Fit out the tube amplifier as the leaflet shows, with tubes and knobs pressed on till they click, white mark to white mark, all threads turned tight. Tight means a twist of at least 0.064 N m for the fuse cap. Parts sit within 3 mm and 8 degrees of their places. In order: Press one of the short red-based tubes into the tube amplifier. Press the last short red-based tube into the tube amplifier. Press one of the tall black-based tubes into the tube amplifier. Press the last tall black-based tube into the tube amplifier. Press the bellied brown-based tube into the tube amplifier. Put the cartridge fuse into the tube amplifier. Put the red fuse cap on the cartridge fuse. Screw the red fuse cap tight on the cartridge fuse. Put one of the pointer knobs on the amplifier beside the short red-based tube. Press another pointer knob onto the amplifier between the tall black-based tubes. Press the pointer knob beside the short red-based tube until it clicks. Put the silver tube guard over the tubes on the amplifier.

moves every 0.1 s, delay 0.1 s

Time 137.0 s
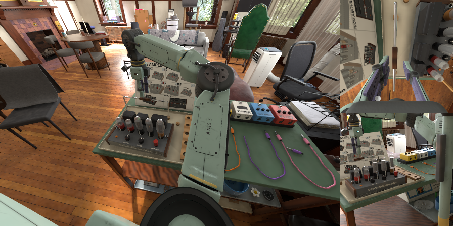C544 R465587382499600499483499402034e532542324

R500502501
hold
hold
R500504500
R500509500
R501518500500499499500
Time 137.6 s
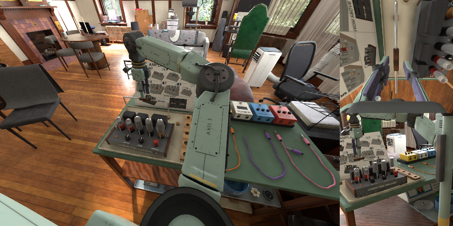C544 R465588382499600500481500402034e533543324

R501523501
R500521501
R500514501501500500472
R500507500
hold
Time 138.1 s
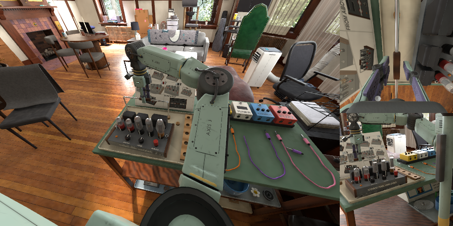C544 R465597383500600500482500402032e534546325

hold
hold
hold
hold
hold
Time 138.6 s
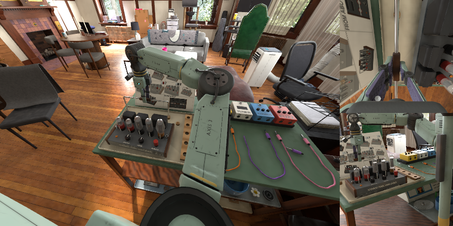C544 R465598383501600501482501402015e534547325

hold
hold
R501492500
R501483498
R501467493
R503454486
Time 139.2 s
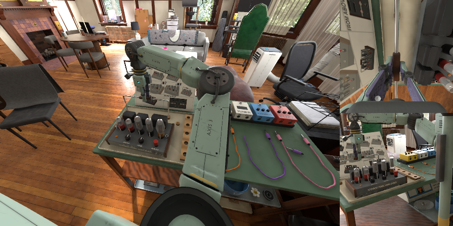C544 R465595382500600501482501402015e534545324

R504442475499502500500
R504441465e507480487
R503449457499502499500e511483486
R501463453499502499500
R499486449
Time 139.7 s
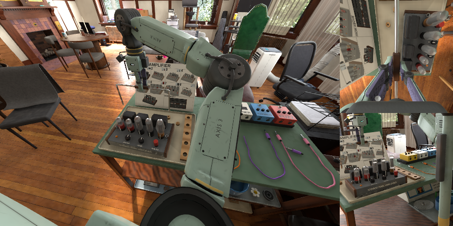C544 R467569369500600501480501402015e537535318

R496509448499501500500e521509495
R494529452e521521502
R493538457498501500500
R494534468
R496524479
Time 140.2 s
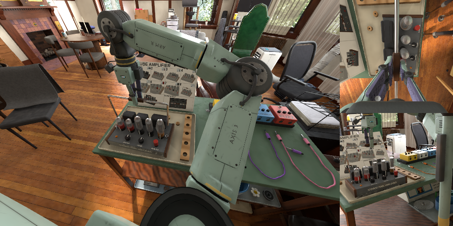C544 R465574344501600501478501403015e547537314

R498512490499500501500
hold
hold
hold
hold
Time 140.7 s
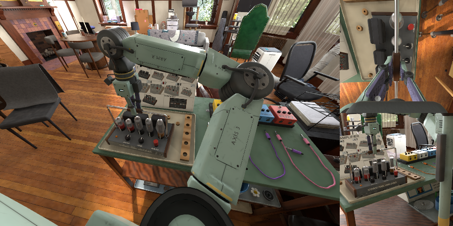C544 R464580339500600500477500403015e549539314

R499502500501500500500
R499504500
R499505500
R500505500
R500506500
R500506500
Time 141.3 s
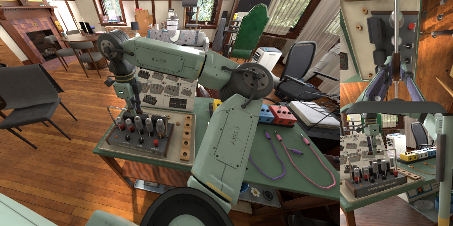C544 R464582339500600500477500403015e549539315

R500506500
R499506500
R500506500
R500505500
hold
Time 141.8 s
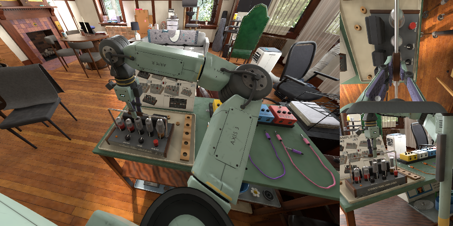C544 R464585339501600501477501403015e549540315

hold
hold
R500500500500500500510
R500500500500500500504
hold
hold
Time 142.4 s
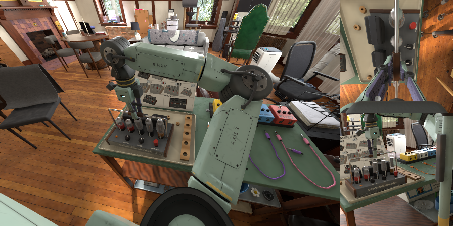C544 R464586339501600501477501403019e549541315

hold
hold
hold
hold
hold
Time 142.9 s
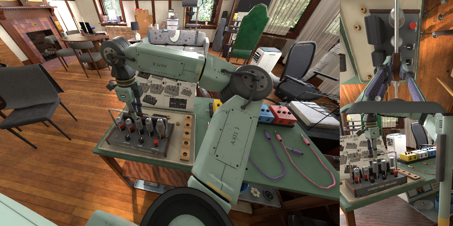C544 R464586339501600501477501403019e549541315

R500496500
R500492500
R500487500
R500484500
R500478500
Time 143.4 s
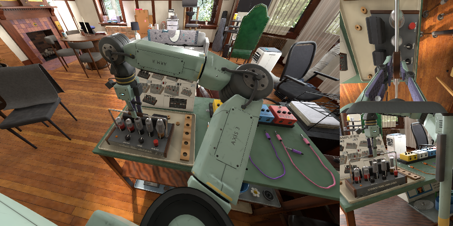C544 R464583339500600501477501403019e549540315

R500473499
R501472496
R502474492500500500540
R505479483500500500540
R507484477500500500540
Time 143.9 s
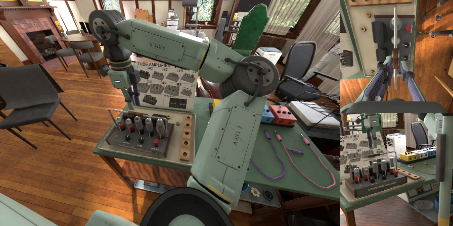C544 R464570337500600501477501403019e547534312

R507491476499500500540
R506495480499500500538
R504498489
hold
hold
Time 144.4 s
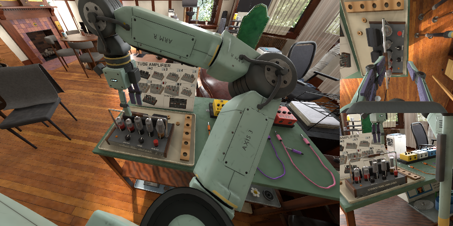C544 R467565327500600501477501403058e551532308

hold
hold
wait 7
R500500499
hold
hold
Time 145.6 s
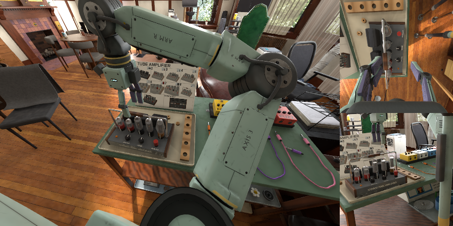C544 R467565327500600500477500403069e551532308

hold
hold
hold
hold
hold
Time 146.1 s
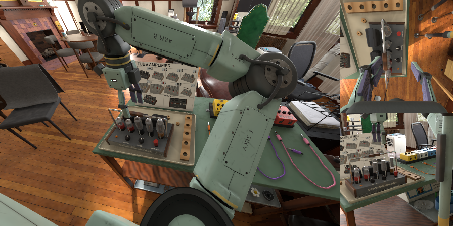C544 R467565327500600500477500403069e551532308

done
